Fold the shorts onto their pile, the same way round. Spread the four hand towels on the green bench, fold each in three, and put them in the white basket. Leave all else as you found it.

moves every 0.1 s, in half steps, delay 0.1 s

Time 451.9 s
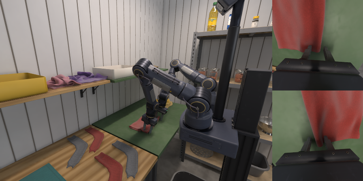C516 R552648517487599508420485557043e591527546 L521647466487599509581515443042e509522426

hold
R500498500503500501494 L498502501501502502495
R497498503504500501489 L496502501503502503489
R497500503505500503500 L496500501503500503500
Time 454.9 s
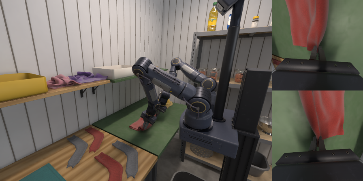C516 R546638521472594520423466554006e594520544 L515639471472594520576535446006e510517421

R477448514508500512500 L470448518508500510500
R474450517508500512500 L469450521508500512500
R472452518508500512500 L467452522508500512500
R470452518508500512500 L465454522508500512500
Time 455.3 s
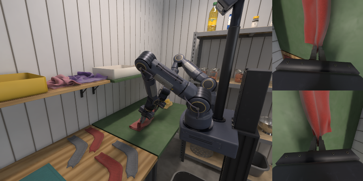C516 R541628524464590525427456552006e598513542 L509628475465590525573543448006e513510418

R470456518508500512500 L465456522508500512500
R471454520508500512500 L465454522508500512500
R471454520508500512500 L467454522508500512500
R470452518508500512500 L469452521508500512500
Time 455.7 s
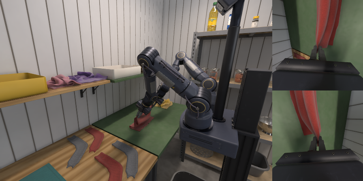C516 R535620528458586530430449550006e601509540 L502620479458586530570551450006e516507416

R470452518511500513500 L469452521511500513500
R472454518511500513500 L469452521511500513500
R477460514508500512500 L474460517508500512500
R484470510505500509500 L481470513505500509500
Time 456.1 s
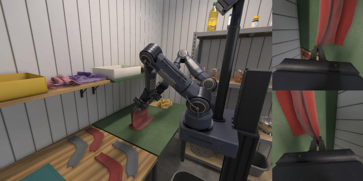C516 R528609532450579536435439545006e604505538 L494609484450579536564561454006e519502413

R491484505504500505500 L491484505504500505500
hold
hold
hold
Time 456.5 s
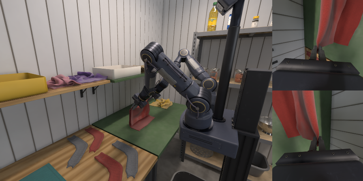C516 R526606533448577537437436544006e604504538 L492607485448577538563564455006e519502412

hold
hold
hold
R502498499
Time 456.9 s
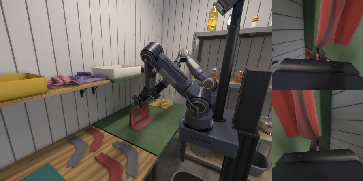C516 R527607533448577537437436544006e604504538 L492607485448577538563564456006e519502412

hold
hold
hold
hold
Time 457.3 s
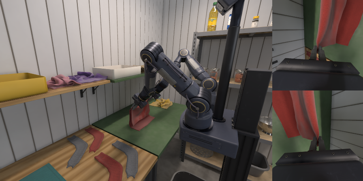C516 R527607533448577537437436544006e604504538 L492607485448577538563564456006e519502412

hold
hold
R494504506501500502500 L492504507501500502500
R486512513501500504500 L483512512501500504500
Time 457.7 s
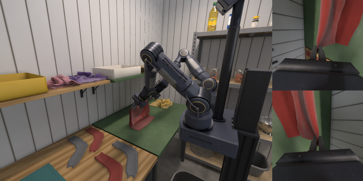C516 R526606533448577537437436544006e604505538 L492607485448577538563564456006e519503413

R475526519501500504500 L473524520501500504500
R467534522503500503500 L468532524504498505500
R464538525 L466538524
R468540524501500502500 L468540524501500502500
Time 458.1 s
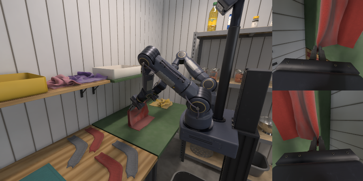C516 R522611537446575538439434543006e600510540 L487611489446575538561566457006e515508416

R472542522 L470540523
R472542522 L472542522
R473542520500500500500 L472544518499500498500
R472546518497500499500 L472546518
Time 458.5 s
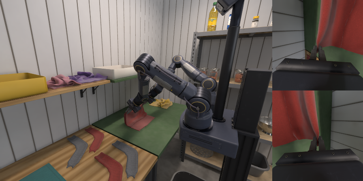C516 R515620542446575538439434543006e594518543 L480620494446575538561566457006e510517421

R474548517497500497500 L474546517499500496500
R476548517496500495500 L477548518496500495500
R478548516496500493500 L479550518496500493500
R480546515496500493500 L480546515496500493500
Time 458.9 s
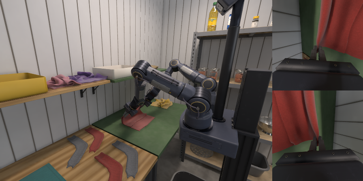C516 R509631546448577537437436545006e588527543 L474631498448577537563564456006e507525426

R485540511496500495500 L485538511496500495500
R489528506496500495500 L490528508497500497500
R497514503 L497514503
R500504500 L499502498499500498500
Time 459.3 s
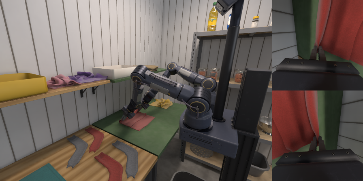C516 R505640549452581534434441547006e584534542 L470640501451580534566560453006e506532432

L501498497
hold
hold
R501496497500500500505 L504498499500500500506
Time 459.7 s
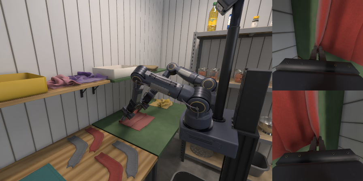C516 R505640549452581534434441547006e584534542 L470640501452581534566559453006e506532432

R501494497500500500528e504504505 L504496499500500500528
R504488494e506498504 L507490496
R509482495500500500525 L510482492497500499531
R516468490497500499500 L516468490
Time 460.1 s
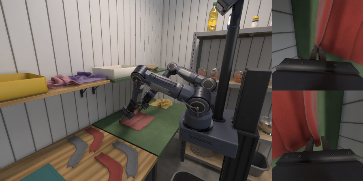C516 R505639548452581534434441547033e584534543 L471639500452581534566559453011e506531431

R523458486497500497503 L523458488497500497521
R530454482497500497500 L530456482
R535462478496500495500 L534462476496500495500
R540474476492500488500 L539474472491500486500
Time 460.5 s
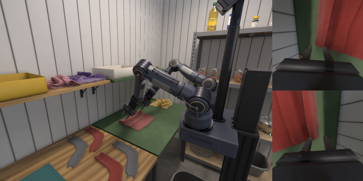C516 R510631546454583532433444548040e588526542 L476631497454582532567557452039e509523429

R545484472487500479500 L545484470487500479500
R551492470484500478500 L549492469484500478500
R552494468484500478500 L550494466484500478500
R557496468483500476500 L553496463483500476500
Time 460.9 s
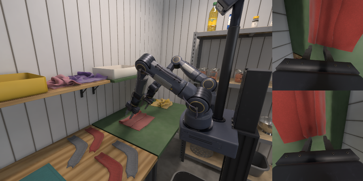C516 R521628539467592523426460553040e593518542 L486628490467592523575540447039e513515426

R554498467483500476500 L552500461483500476500
R553508469483500476500 L549506464483500476500
R551518470483500474500 L549516464483500474500
R546528474483500476500 L544528468483500476500
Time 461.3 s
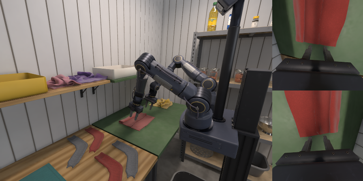C516 R530628533481597513421477556040e596518543 L495629484481597513580523444039e512515422

R538536476484500478500 L537536473484500478500
R530534482486500484500 L529534480488502483500
R520524489490500489500 L518524485492500488500
R511512494 L510512492496500493500
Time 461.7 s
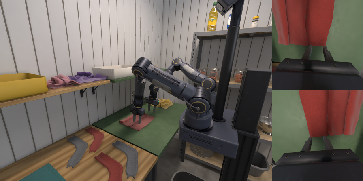C516 R537635529495600503419494558040e595524547 L502635479496600503581506442039e508521422

hold
hold
hold
R503508501499500498500 L501510497
R503520503499500496500 L500520494497500499500
